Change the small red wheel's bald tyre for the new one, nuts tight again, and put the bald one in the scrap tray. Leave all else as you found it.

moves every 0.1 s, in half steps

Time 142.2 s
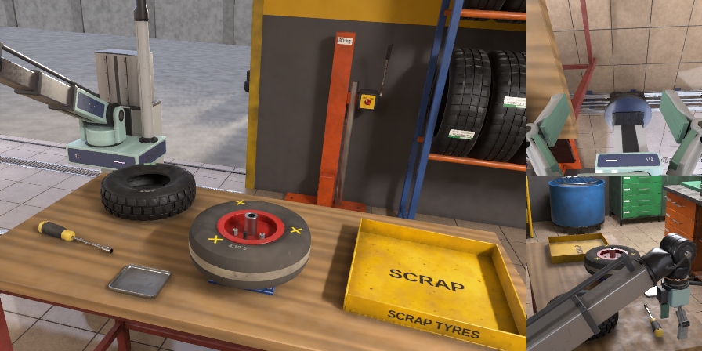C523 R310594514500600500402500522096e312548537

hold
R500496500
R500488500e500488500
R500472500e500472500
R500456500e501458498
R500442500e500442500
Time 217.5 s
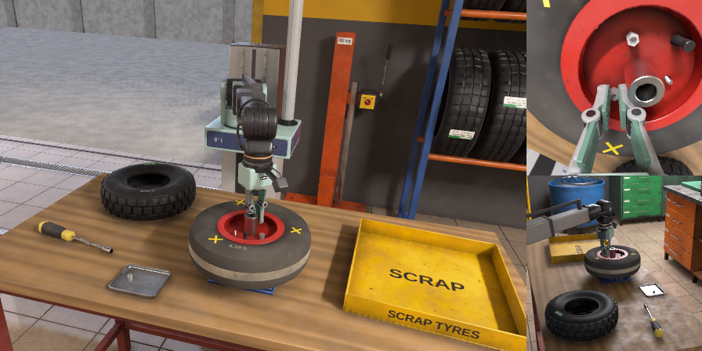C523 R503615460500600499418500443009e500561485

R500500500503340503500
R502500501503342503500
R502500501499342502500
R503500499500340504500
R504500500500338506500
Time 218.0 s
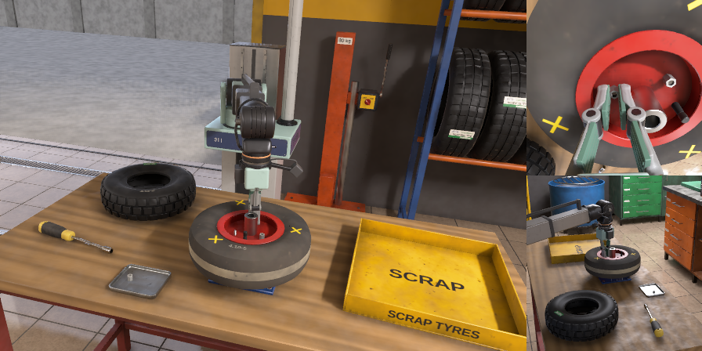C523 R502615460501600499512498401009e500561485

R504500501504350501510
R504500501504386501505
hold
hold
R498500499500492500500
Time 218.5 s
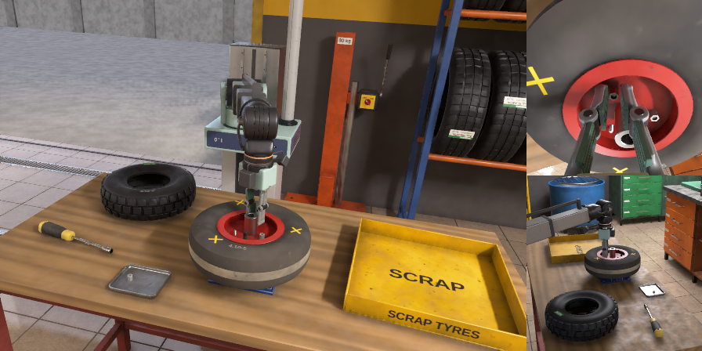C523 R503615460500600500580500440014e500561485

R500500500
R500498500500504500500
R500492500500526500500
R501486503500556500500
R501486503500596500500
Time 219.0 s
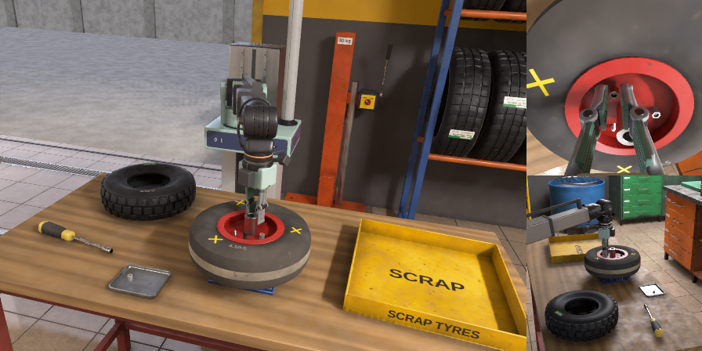C523 R503614460500600500574500432014e500560485

R501492503500626500500
R501496503500646500500
R499498502500654500500
R500498500500658500500
R500500500500658500500
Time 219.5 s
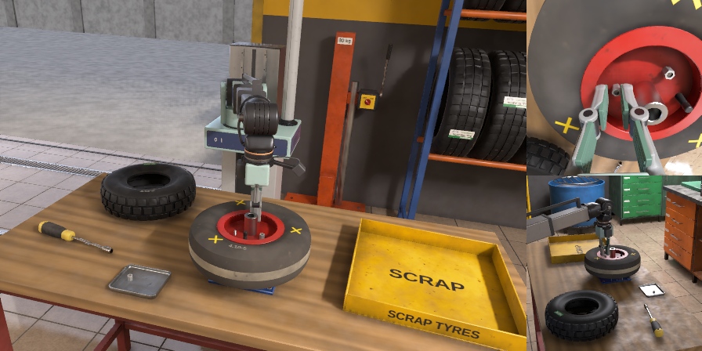C523 R503612460500600500487500401014e500559485

R500500500500658500500
R500500500500658500500
R500500500500658500500
R500500500500658500500
R500500500500658500500
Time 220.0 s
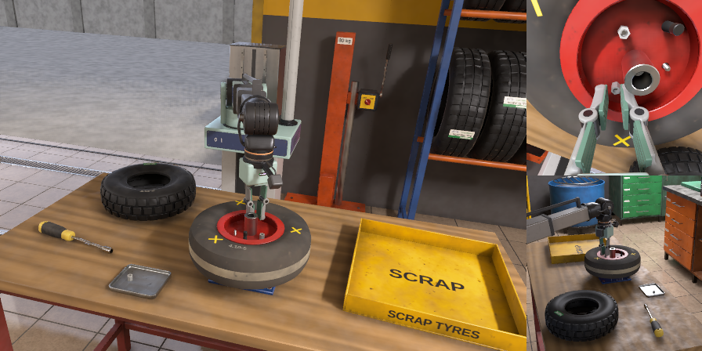C523 R503612460500600500410500456014e501559485

R500500500500658500500
R500500500500658500500
R500500500500658500500
R500500500500658500500
R500500500500658500500
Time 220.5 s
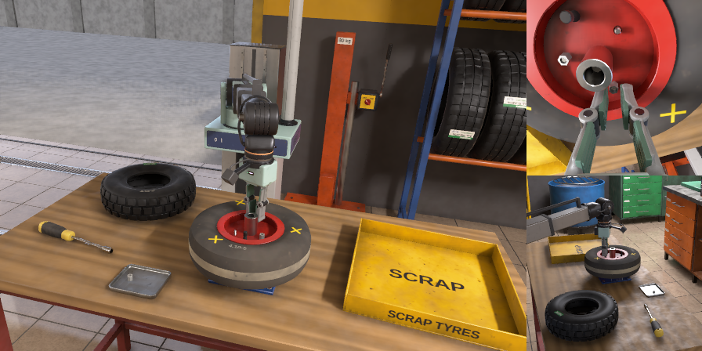C523 R503612460500600500420500560014e501559485

R500500500500658500500
R500500500500658500500
R500500500500658500500
R500500500500658500500
R499500497500658500500
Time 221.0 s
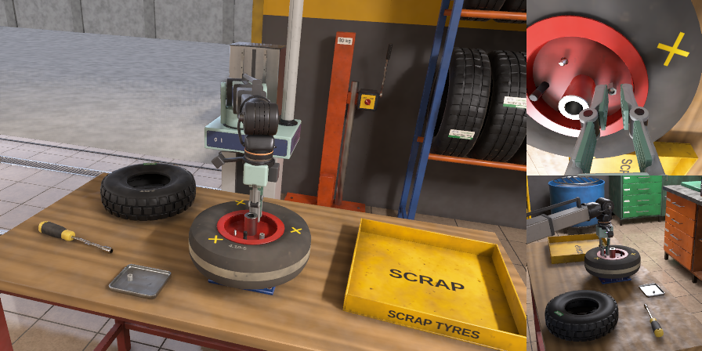C523 R503612460500600500527500596014e500559485

R499502497500652500500
R499508497500628500500
R499516497500596500500
R499516497500558500500
hold
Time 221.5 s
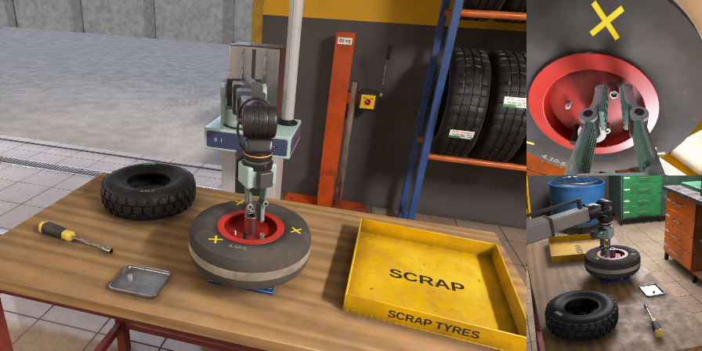C523 R503614460500600500589500545014e500560484

hold
hold
R500500500
hold
R500500500500500500486
hold
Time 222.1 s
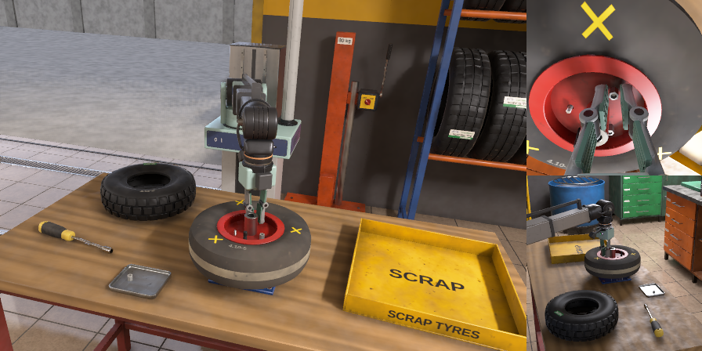C523 R502615460500600500591500541011e500561484

hold
hold
R500500500500474500500
R500500500500428500500
R500500500500384500500
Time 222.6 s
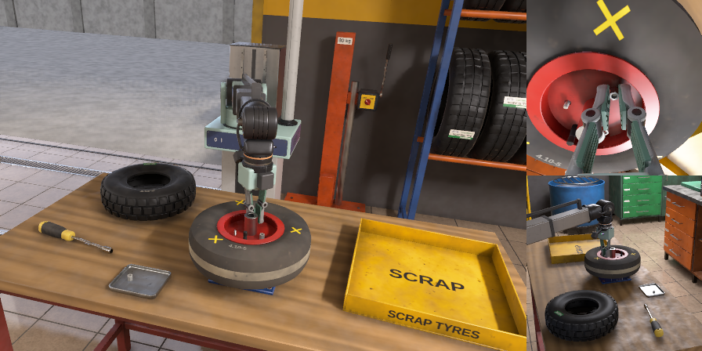C523 R502615460500600500581500559010e500561484

R500500500498358499500
R503500499500348500500
R503500499502342501500
R502500501500342500500
R503500499501340503500
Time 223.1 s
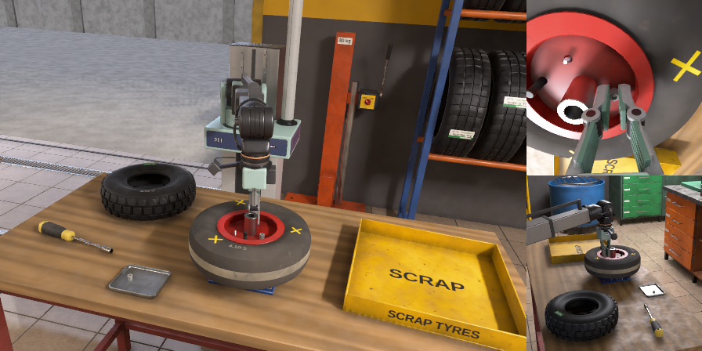C523 R502615460503600499501501600009e499561485

R504500500500338506500
R504500501503342503500
R504500501504340501500
R504500501504340501500
R503500503502342501500
